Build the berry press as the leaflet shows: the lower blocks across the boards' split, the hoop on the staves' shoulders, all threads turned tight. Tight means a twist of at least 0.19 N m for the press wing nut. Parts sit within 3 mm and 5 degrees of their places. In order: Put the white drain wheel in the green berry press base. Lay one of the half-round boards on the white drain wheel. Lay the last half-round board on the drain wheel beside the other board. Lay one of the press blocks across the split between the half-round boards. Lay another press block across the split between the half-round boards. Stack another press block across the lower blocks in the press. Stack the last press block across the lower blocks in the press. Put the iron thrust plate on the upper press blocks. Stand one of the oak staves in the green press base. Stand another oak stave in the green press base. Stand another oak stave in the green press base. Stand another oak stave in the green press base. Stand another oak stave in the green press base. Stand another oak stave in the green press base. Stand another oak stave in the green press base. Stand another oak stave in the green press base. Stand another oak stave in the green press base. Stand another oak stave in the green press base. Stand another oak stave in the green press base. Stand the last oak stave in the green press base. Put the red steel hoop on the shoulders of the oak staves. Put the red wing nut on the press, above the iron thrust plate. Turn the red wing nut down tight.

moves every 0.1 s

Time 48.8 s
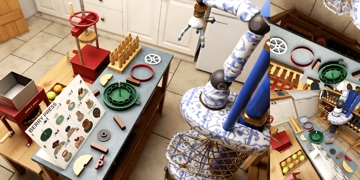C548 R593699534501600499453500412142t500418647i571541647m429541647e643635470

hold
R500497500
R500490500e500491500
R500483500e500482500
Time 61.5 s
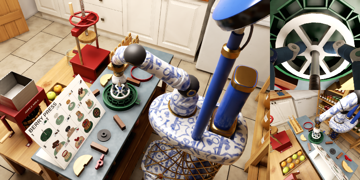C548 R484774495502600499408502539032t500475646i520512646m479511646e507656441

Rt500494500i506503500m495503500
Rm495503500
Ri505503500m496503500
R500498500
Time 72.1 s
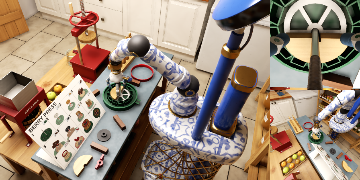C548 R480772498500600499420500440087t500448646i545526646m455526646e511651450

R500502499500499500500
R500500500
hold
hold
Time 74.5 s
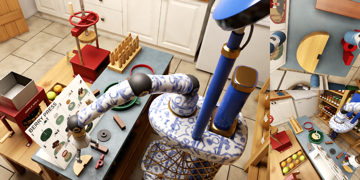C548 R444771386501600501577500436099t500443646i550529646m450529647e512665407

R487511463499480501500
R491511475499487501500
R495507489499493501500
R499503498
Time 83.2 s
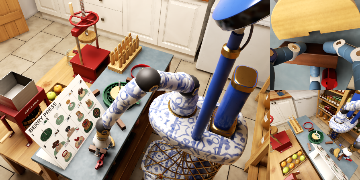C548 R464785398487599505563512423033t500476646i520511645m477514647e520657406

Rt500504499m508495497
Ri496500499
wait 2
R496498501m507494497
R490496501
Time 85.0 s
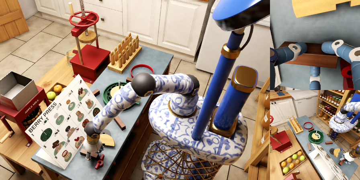C548 R453785393487599504563512423031t500477646i519509645m477513647e515663405

Rt500499500i501500500m500501500
R500498500t500498500i502500500m499501500
Rt500497500i502501500m499501500
Rt500497500i502502500m498501500
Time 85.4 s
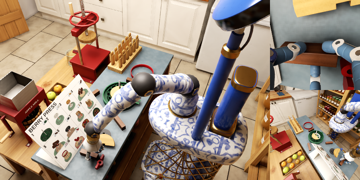C548 R453784393487599504563512423035t500475646i521509646m476515647e515663405

Rt500495500i505504500m496502499
Rm498501499
Rt500496501i504504501
R501497500501500500500t500497501i503504501m499500500
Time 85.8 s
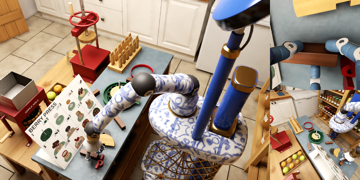C548 R453784393487599504563512423043t500470646i525513646m473516647e515663405

R501485500503502501500t500492500i507506501m494503500e511494491
R503473501506507502500t500487500i512507500m489506500e520490484
R510470505513520503500t500483500i515509500m485508500e530497468
R516472511519534503500t500482500i516509500m484509500e534510457
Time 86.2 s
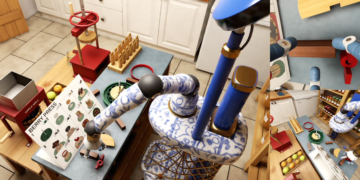C548 R455775395486598517551522417067t500458647i536520647m464521647e524660397

R521483516519541502500t500484500i515508500m485508500
R523497520515541500500i510506500
R519509519508534499500m495503500
R513514513503524499500
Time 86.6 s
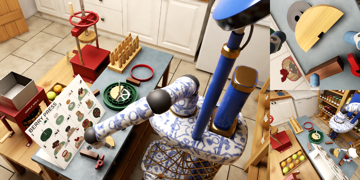C548 R464772403502591541499541409099t500442647i550529647m450528647e529668387

R507510507501513500500
R503504503
hold
R500500500500500499500
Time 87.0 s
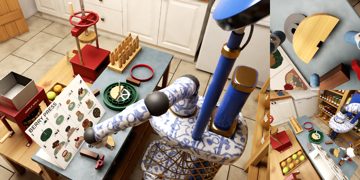C548 R466775405507591541489542410100t500442647i550529647m450529647e528670386

hold
hold
R502513507t500504500i498499500m502499500
R504525513501500501500t500510500i493496500m507496500e496513495
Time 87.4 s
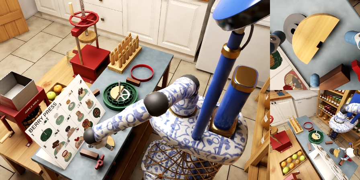C548 R467777406507591541489542410099t500442647i550529647m450529647e527671386

R503524512t500512500i490494500m510494500e497513495
R502516507t500509500i490494500m510494500
R501508505t500503500i496497500m504498500
Rt500498500i500499500m504497500
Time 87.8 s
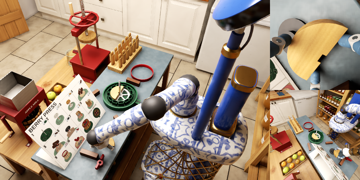C548 R467785410507590542489543410079t500451647i541524647m459524647e525675385

Rt500503499i497497499m503497499
Rt500507499i493495499m506495499
R500500500i494496499m504496499
Rt500508499i494495499m505495499
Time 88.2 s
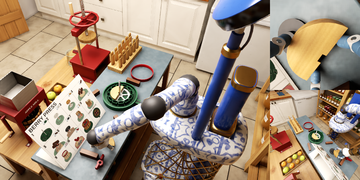C548 R467785410507590542489543410076t500452646i538523646m462524646e525675385

R500497500499502500500m504494499
R501482504497507501500i497495500
R504467511494514502500
R511465528490525504500
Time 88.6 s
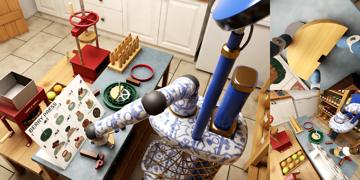C548 R468778411510592537478538410075t500452646i538523646m462523646e526668389

R517471546488536505500e499461534
R522481557488543507500e497466536
R526489561490548508500i498494499m502493499e496471538
R529494562493550509500e498475537
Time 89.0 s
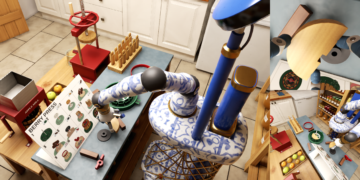C548 R477769433514598512425518437075t500452646i538523646m462523646e524653405

R532497561495550510500e500478535
R533497559497549511500e502479534
R533496559500547510500e503482533
R531496560501543506500i499494500m502495500e497491529
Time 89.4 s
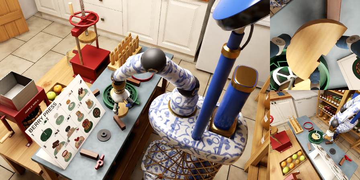C548 R490768460502600499400502506075t500451646i537522646m462522646e525643421

R525496560501536502500e489501525
R512496557501520500500e483507525
R501497553501506499500
R495501539
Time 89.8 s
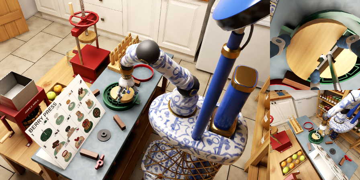C548 R495766485500600499408500539075t500451646i538522647m462522646e518645433

R492506523
R494505512
R497502505
hold
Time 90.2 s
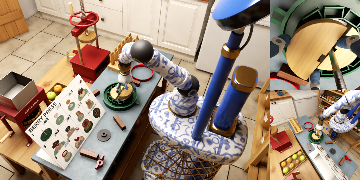C548 R493768492500600500408500539075t500451646i538522647m462522646e514648438

R500500500
hold
hold
R496502502500500505500
R493505503501500510500
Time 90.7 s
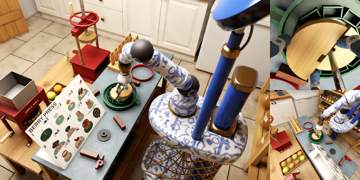C548 R492769492497600500408497539075t500451646i538522647m462522647e514648439

R494508503503500511500
R497510502504500510500e506494515
R498510501503500507500
R499508501
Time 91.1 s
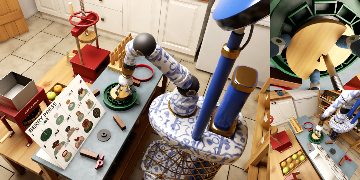C548 R489773493482598504409482538075t500451646i538522647m462522647e516645446

R499506500501500501500
R499504500
hold
hold
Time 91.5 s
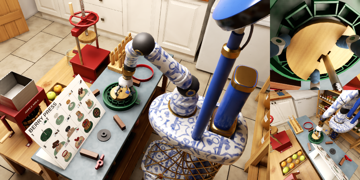C548 R489775493482598505410481538075t500451646i538522647m462522647e516646447

hold
Rt500504500i499497500m501497500
Rt500501500i499500500m500500501
R500498500t500499500i501500500m499501500
Rt500499500i502501500m498501500
Rt500498500i503501500
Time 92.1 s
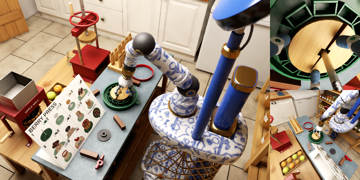C548 R489775493482598505410481538078t500449647i539523647m460523647e516646447

Rt500496500i506503500m495503500
Rt500498500i506503500m495503500
Rt500501500
R500498500499500500500t500501500
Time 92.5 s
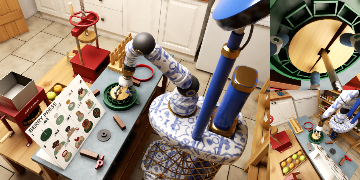C548 R489775493482598505410481538087t500448647i544526647m456526647e516646447

R499488500498503497500
R499479500497508494500
R507482494496515490500
R518490490494524488500
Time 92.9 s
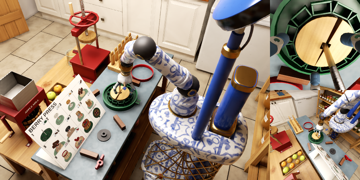C548 R491768491494600502416494554088t500448647i545526647m455526647e516646440

R531498486494536492500
R540504483497544496500e502501483
R542511484498546498500e499503487
R536517487499541499500e495506496
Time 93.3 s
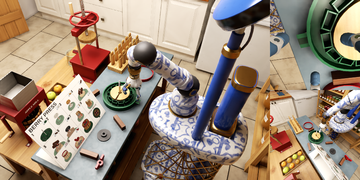C548 R508771485500600498466502594088t500448647i545526647m455526647e516647433

R524521493500528500500e490509504
R513521497500516500500e487512508
R505513499
R501504500500501500500
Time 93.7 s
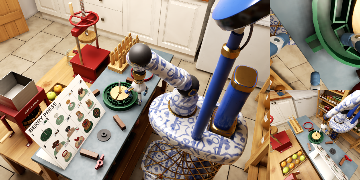C548 R513778484500600498486502599088t500448647i545526647m455526647e512651435

R501500500500500500500
hold
R499500501
R496500502
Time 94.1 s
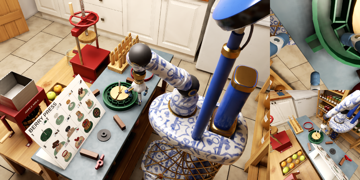C548 R513778484500600498487502599088t500448647i545526647m455526647e512651435

R494499502
R495499502
R497500501
hold
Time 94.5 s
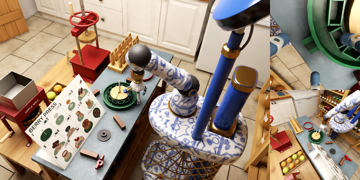C548 R511778485500600498487502599087t500448647i544526647m455526647e511651435

hold
hold
R502500500
R504500499
R505499498i501500500
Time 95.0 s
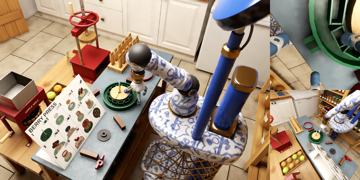C548 R512778484499600498487502599088t500448647i545526647m455526647e512651435

R505497498500499500500
R503485499500495500500
R498472501500489500500
R488473506500480500500i499500500
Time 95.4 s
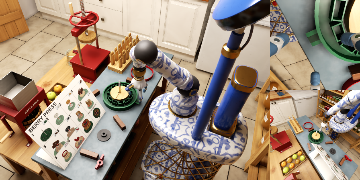C548 R512769484499600498474501597088t500448647i545526647m455526647e518646433

R475480511501471500500e506495498
R463489516501461500500e496503504
R457496517500455500500e489508513
R459505516500458500500e484512517
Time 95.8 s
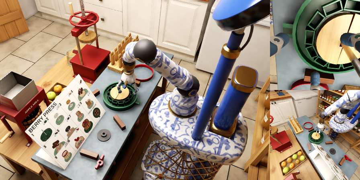C548 R496766491500600498424501565088t500448647i545526647m455526647e517646436

R465512514500465500500e483514518
R478515509500477500500e486513514
R490514505500488501500
R497509502500495501500
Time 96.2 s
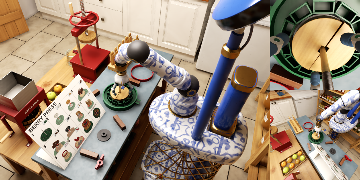C548 R488772494500600498408501539088t500448647i545526647m455526647e510652442

R499505501
hold
R500500500500500500500
hold
hold
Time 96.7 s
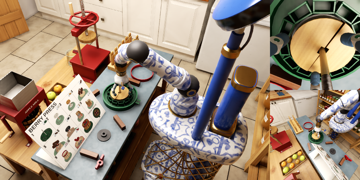C548 R487773494500600498407501538088t500448647i545526647m455526647e510652442

R502485499t500503500i498499500m502498500
R505472496501500501500t500509500i493496500m507496500
R514479486501501500500t500512500i490494500m510494500
R520494474t500512500i490494500m510494500e518485482
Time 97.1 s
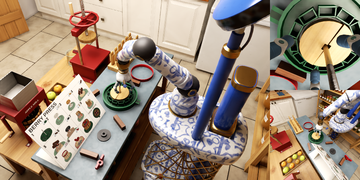C548 R492765490500600499408500539071t500457647i538522647m462522647e516646439

R516507457501502500500t500502500i497498500m503498500e516490475
R509513444t500506499i492495498m508495498e515494469
R498512438500502500500t500502500i497498500m503498500e513499465
R488509437t500504499i496498499m504497499e512503462
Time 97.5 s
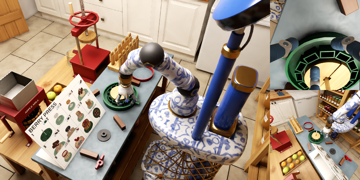C548 R494769466499600500409499542057t500463646i531518646m469518646e523643426

R483508442499502500500t500500501i500500501m499500501
R482508450
R485509464
R489510476
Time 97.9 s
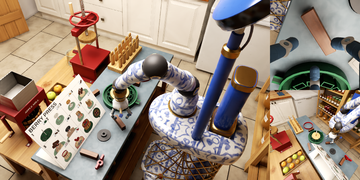C548 R488773446500600500410500543058t500463647i532518647m468518647e526647413

R495506488
hold
hold
R500500501500500500500
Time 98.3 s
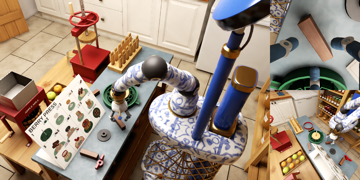C548 R487774444500600500410500543058t500463647i532518647m468518647e526648411

hold
R500502500t500504500i497498500m503499500
R501512501t500510500i492496500m508496500
R502522502500499500500t500513500i489494500m511494500e484512503
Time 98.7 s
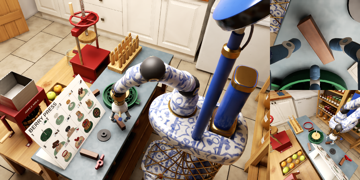C548 R487778444500600500410500543047t500469647i527516647m472516647e524649412

R502523502t500509500i493496500m508496500e484513504
R501517501t500505498i494497498m506497498e488510504
R500508501t500503500i499499500m502499500e493505502
R500502500t500503499i497498499m503499499e497501501
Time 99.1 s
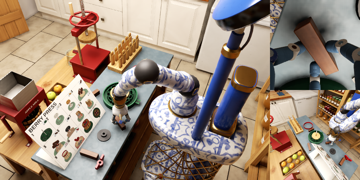C548 R488784445500600500409500542035t500476647i523514647m478512646e518653413

Rt500506498i492495497m506497498e499500501
Rt500505498
Rt500503499i493496498m504499499
Ri494496498
R500497501500499500500m503501500
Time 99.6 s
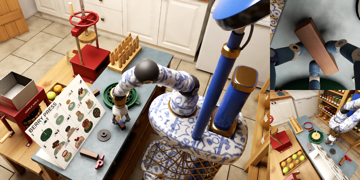C548 R488784444500600500409500542032t500477646i523514647m480510646e518653413

R499482504500496500500i493495497
R498467510500492500500
R497462526500485500500e516480513
R494464542500479499500t500504499i493494497m505501499e507484523
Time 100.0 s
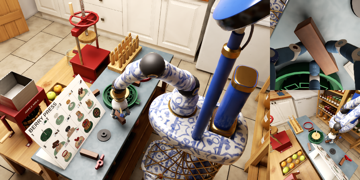C548 R487773450499600500404499529032t500477646i523513647m480511646e524646416

R493474554501476499500i492494497m505501498e496491532
R493485559501475499500m506501498e488497536
R492491557501479499500m505501498e484503535
R491494550501484500500t500504498i492495497m504498498e485506530
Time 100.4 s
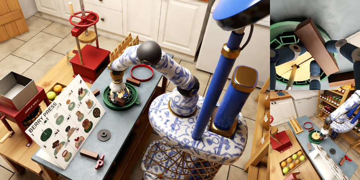C548 R483764475500600500400500495031t500478646i523513647m481511646e520644431

R493500537501490500500e487508522
R495504524e489508514
R497503511e493505506
R499501503
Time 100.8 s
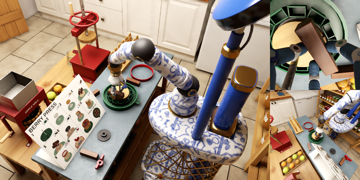C548 R480765486500600500401500486030t500479646i523513647m481509645e515647438

Rt500502499i493495497m504501499
Rt500501500i494496498m503502500
R501500501
R504504507498499500500
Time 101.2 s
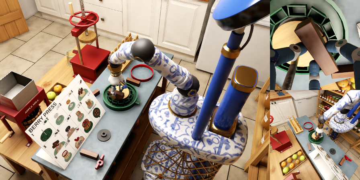C548 R480765486500600500401500486031t500478646i523513647m481510645e515647438

R507507514497499500500t500502499
R506509514498499500500
R504509508
R502508503
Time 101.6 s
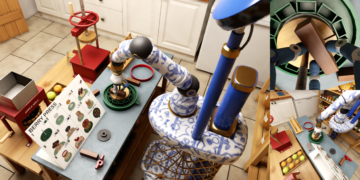C548 R482769491500600497401500484031t500478646i523514647m481510646e513649444

R501506501
R500503501
hold
hold
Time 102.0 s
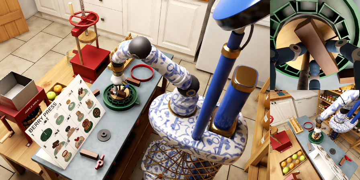C548 R482771492500600497401499484031t500478646i524513647m481510646e512649445

R500500500500500499500t500501500i495497498
R500499500i498499500m501500500
Rt500499500i501500500m499500500
R500499500t500499500i501501500m499501500
